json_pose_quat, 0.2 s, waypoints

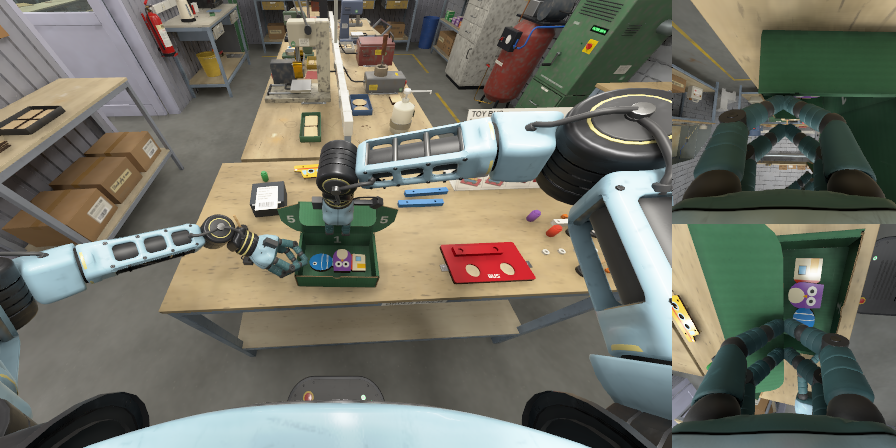R 474 -5 1056, 26 0 -97, -97 1 -26, 0, tips 19 -5 130, 19 6 131, -19 5 132, -19 -6 130. L 421 99 948, -1 -77 -64, 100 -1 0, 0, tips 18 4 130, 19 -5 130, -19 -3 130, -19 6 130. Base. Head 0 52. Camera 126 0 1497, 62 0 -78, 0 -100 0
{"right": {"position": [0.474, -0.005, 1.056], "rotation": [0.093, -0.697, 0.705, -0.092], "gripper": 0.000, "thumb": [0.019, -0.005, 0.130], "index": [0.019, 0.006, 0.131], "middle": [-0.019, 0.005, 0.132], "ring": [-0.019, -0.006, 0.130]}, "left": {"position": [0.421, 0.099, 0.948], "rotation": [0.296, 0.645, 0.637, -0.301], "gripper": 0.000, "thumb": [0.018, 0.004, 0.130], "index": [0.019, -0.005, 0.130], "middle": [-0.019, -0.003, 0.130], "ring": [-0.019, 0.006, 0.130]}, "base": [0.000, 0.000, 0.000], "head": [-0.002, 0.902]}

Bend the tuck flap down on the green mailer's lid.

{"right": {"position": [0.471, -0.005, 1.075], "rotation": [0.092, -0.697, 0.705, -0.092], "thumb": [0.019, 0.002, 0.127], "index": [0.019, -0.006, 0.124], "middle": [-0.019, -0.010, 0.124], "ring": [-0.019, 0.007, 0.124]}, "left": {"position": [0.423, 0.101, 0.943], "rotation": [0.296, 0.645, 0.637, -0.300], "thumb": [0.019, -0.023, 0.113], "index": [0.019, 0.032, 0.100], "middle": [-0.019, 0.033, 0.099], "ring": [-0.019, -0.031, 0.100]}, "head": [-0.003, 0.902]}
